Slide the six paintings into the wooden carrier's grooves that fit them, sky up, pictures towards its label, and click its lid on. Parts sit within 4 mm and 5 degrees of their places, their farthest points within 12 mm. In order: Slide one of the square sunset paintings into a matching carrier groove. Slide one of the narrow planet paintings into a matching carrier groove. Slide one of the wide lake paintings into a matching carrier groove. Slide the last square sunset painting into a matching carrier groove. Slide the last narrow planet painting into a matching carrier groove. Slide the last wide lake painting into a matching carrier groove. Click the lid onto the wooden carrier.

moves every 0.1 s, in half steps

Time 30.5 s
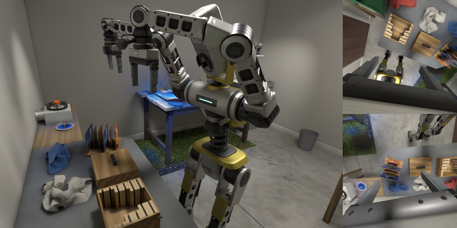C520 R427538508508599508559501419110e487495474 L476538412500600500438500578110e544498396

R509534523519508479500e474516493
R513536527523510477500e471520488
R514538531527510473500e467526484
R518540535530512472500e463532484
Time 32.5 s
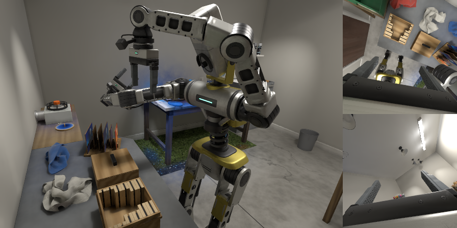C520 R440544546559426532570528434110e449564470 L476538412500600500438500578110e544498396

R492450508531568440500e490602566
R488446495533580448500e496596576
R483448483538586458500e504590582
R474456469544588468500e511584587
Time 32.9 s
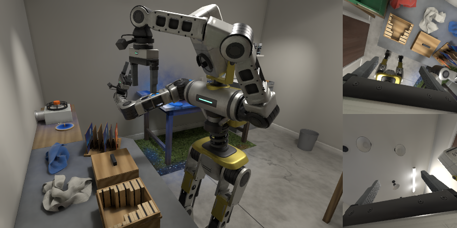C520 R437534545536408488538526412110e448584486 L476538412500600500438500578110e544498396

R466466456551590479500e519574591
R461478448557588489500e525566594
R455494441564582498500e529556596
R449512435570574506500e533546596
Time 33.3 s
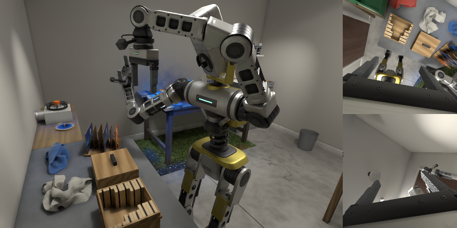C520 R429529534503422438486561422110e453598505 L476538412500600500438500578110e544498396

R448528433575566514500e537534596
R448544433581558522500e539522594
R451558437585548527500e537512590
R455572443588536531500e537504586
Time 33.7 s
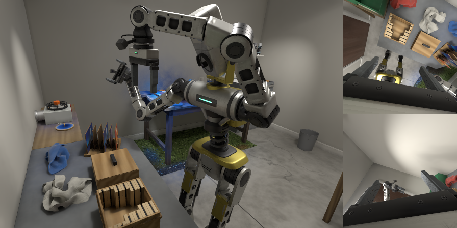C520 R417540518475474407449586490110e461604525 L476538412500600500438500578110e544498396

R459584452588524531500e535494584
R466592460588512533500e534486578
R472600468588500533500e530480570
R479604479586490531500e528472566
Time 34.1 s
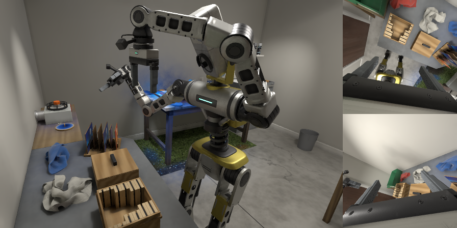C520 R410557511468523408434564539110e468601542 L476538412500600500438500578110e544498396

R487604487583484527500e525470557
R494602498579476524500e521468551
R500600506573470520500e518466545
R503594512569464516500e516464541
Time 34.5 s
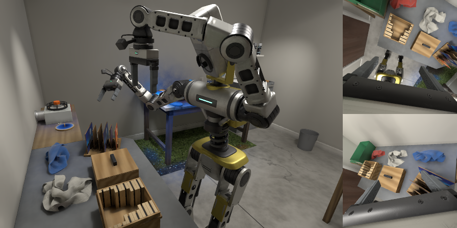C520 R409582510476570433416519551110e473595553 L476538412500600500438500578110e544498396

R507588516563462513500e512462535
R511582521558460509500e508464529
R515574525554460505500e505464524
R517566527548462501500e503468520
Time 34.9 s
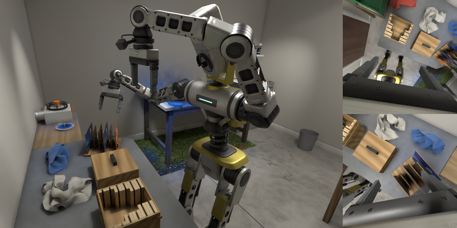C520 R411599515487592463404497526110e475587559 L476538412500600500438500578110e544498396

R517558527542462500500e501470516
R515552527538464498500
R515544525532468496500
R515536523528472496500
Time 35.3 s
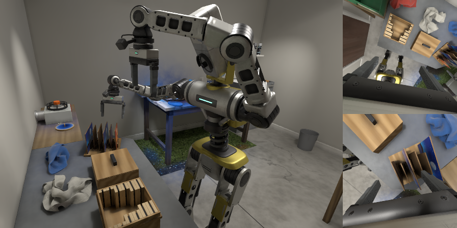C520 R414609519494598484400495503110e475581562 L476538412500600500438500578110e544498396

R513530521522476495500
R509524517518480495500
R507518512514484497500e500482506
R505512510510488499500
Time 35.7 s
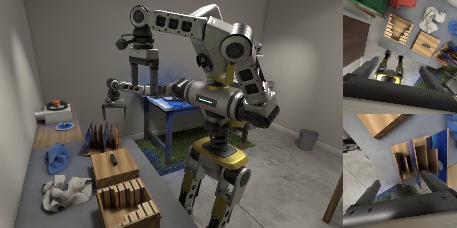C520 R416614523499600497401499486110e475578563 L475538412500600500438500578110e544498396

R504506506506494498500
R502504502502498498500
hold
hold
hold
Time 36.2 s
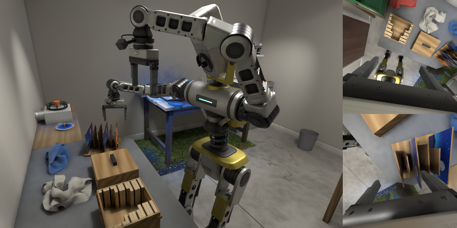C520 R417615524500600500401500483110e475577563 L476538412500600500438500578110e544498396

R500508500500500500474
R500522498500500500460
R500542498500500500460
R500554498500500500460
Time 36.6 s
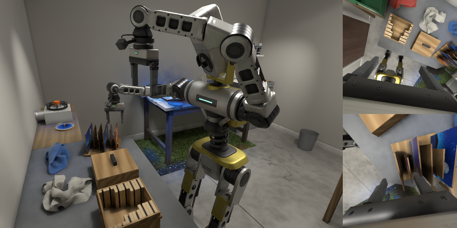C520 R417621524500600500401500483070e475578563 L476538412500600500438500578110e544498396

R500556500500500500460
R500550500500500500460
R500544500500500500477
R500540500
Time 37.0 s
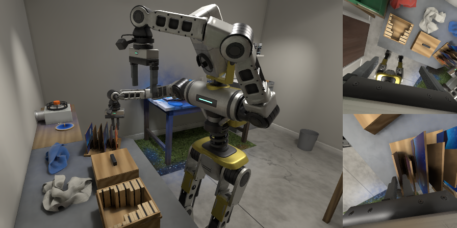C520 R417632524500600500401500483015e477580563 L476538412500600500438500578110e544498396

R500528500
R500514500
R500504500
hold
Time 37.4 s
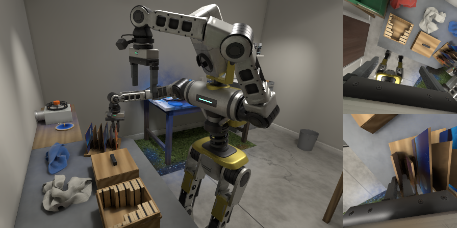C520 R417635524500600500401500483015e477581563 L476538412500600500438500578110e544498396

R500500500498500502485
hold
R500500500500500500500
hold
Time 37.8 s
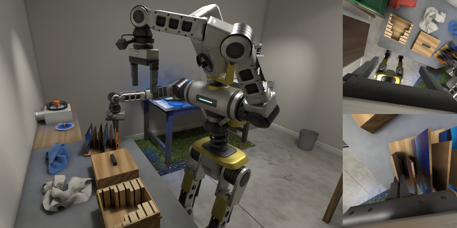C520 R417635524500600500401500483004e477581563 L476538412500600500438500578110e544498396

hold
hold
Re502514496
Re507536488
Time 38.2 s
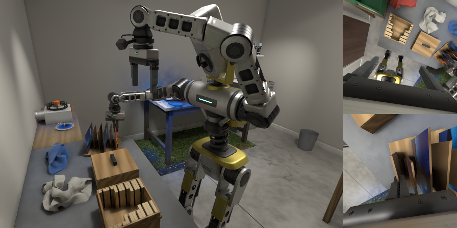C520 R417635524500600500401500483004e477582563 L476538412500600500438500578110e544498396

Re507552478
Re508558472
Re508558470
Re506554466
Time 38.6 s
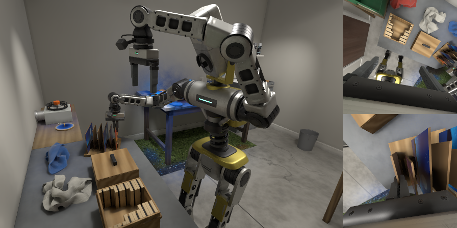C520 R417635524500600500401500483004e479594558 L476538412500600500438500578110e544498396

Re504552462
Re502548460
R500490500 L506506492
R500476500e494486508 L513514485
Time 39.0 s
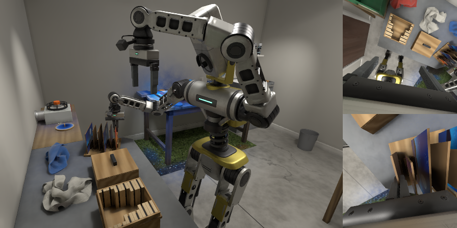C520 R417633524500600500401500483004e479603551 L476539411500600500438500578110e545498395

R502452492e485458525 L526530467
R505430480e474440529 L539544452
R509426452e465428524 L549554439
R512438425e455414518 L554560433
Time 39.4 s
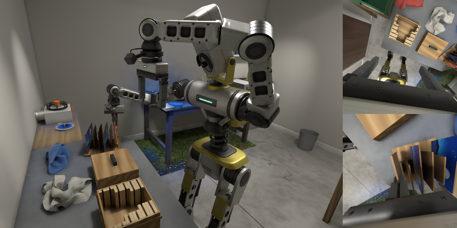C520 R418621519500600500401500483004e474591556 L483547402500600500438500578110e553497386

R515454417e455408512 L551558439
R514464425e460414504 L545550446
R512470431 L539544452
R512476435498498500500 L537542454e534522456
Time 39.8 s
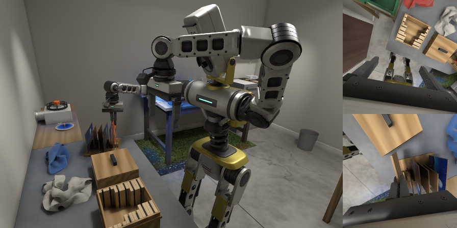C520 R421612501500600501401500483004e465574557 L494559389500600500438500579110e564499375

R509480436 L534540456e533528452
R511482437498496500500 L534538458
R514482425500496500500e463530442 L539544452
R517482409500494500500e456516429 L549554441e547542446
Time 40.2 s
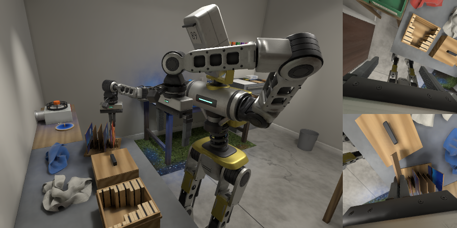C520 R423609489500600500402500481004e458579547 L501567381500600500438500578110e571505366

R520480395500492500500e452506421 L556562433e553556439
R522482393498490500500e454496419 L556564429e557566441
R526484395498492500500e460486422 L556564431e559574447
R532486398498492500500e464478424 L556564431e561574455
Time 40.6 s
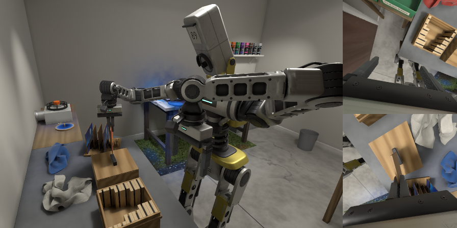C520 R428606466500600500403500475004e448578530 L512580366500600500438500579110e583518353

R538488398500492500500e470472424 L554562433e558572465
R543492402500490500500e474468424 L551558439e553564475
R547492402498490500500e478460423 L541544452
R551492405498490500500e484460425 L526528467
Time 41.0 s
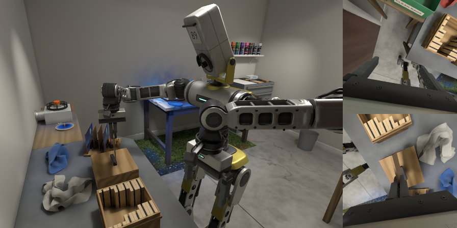C520 R438603442500600500405500468004e443571513 L524593353500600500438500579110e595531348

R551494407498492500500e488452419 L513514483
R551496407500492500500e495452416 L504506494
R549494405500490500500e503462410
R551492405498490500500e511476404
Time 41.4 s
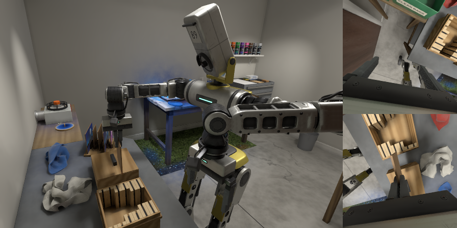C520 R447602425500600500407500462004e441562495 L525594351500600500438500578110e596533347

R551494407498492500500
R551494405500492500500 L500500500
R549496405498490500500
R549504411498488500500
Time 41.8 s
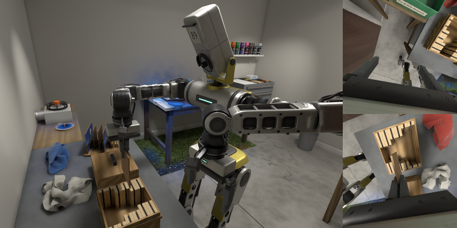C520 R459601402500600500411500455004e447560474 L525594351500600500438500578110e596533347

R542522424498490500500
R533542440
R520548463
R509540484
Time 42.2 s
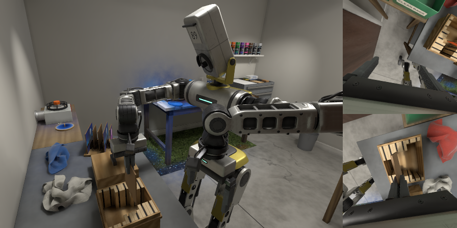C520 R465609391500600500412500452004e454562462 L525594351500600500438500578110e596533347

R500524496
R500510500500500500500
R500502500
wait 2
R498500500
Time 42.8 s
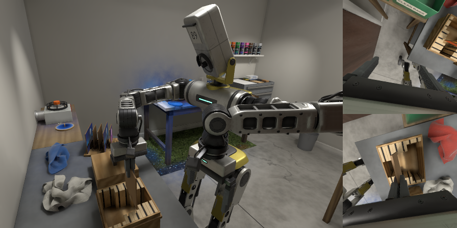C520 R465612391500600499412500452004e454564462 L525594351500600500438500578110e596533347

R494502500
R494506502
R496510502
R500510500
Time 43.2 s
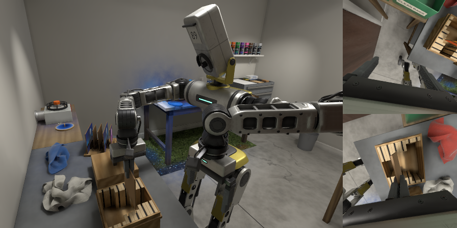C520 R465612391500600499412500452004e454564462 L525594351500600500438500578110e596533347

R500510500
R500510500
R500512500
R500510500
